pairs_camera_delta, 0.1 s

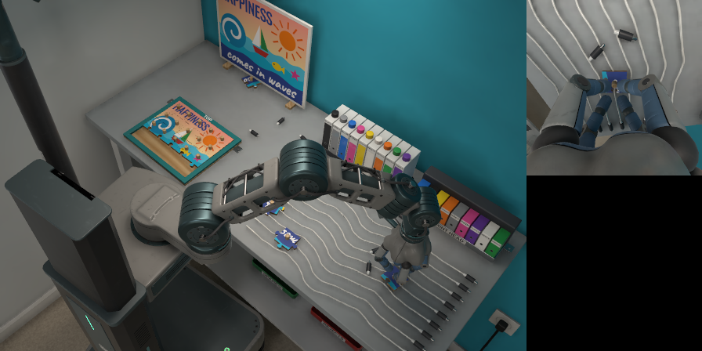R 341 234 1375, -1 63 78, 99 13 -9, 21, tips 0 -20 157, 20 0 157, 0 20 157, -20 0 157. Base. Camera 1270, 1 -63 -77

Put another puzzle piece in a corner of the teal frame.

position x=+0 y=+2 z=+3 rotation rx=-0.1 ry=+0.1 rz=-0.1 grip=-1 thumb thumb_x=+0 thumb_y=+0 thumb_z=+0 index index_x=+0 index_y=+0 index_z=+0 middle middle_x=+0 middle_y=+0 middle_z=+0 ring ring_x=+0 ring_y=+0 ring_z=+0 | base forward=+0 left=+0 turn_left=+0.0
